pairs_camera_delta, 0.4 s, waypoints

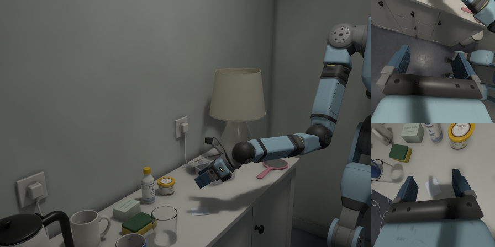R 58 194 1204, -81 55 23, 20 -12 97, 77. L 556 49 907, -60 52 61, 53 -31 79, 94. Camera 647, -3 -96 -29

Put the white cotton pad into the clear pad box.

R: position x=-1 y=+33 z=-25 rotation rx=+9.1 ry=-15.3 rz=-4.8 | L: position x=+0 y=+0 z=+0
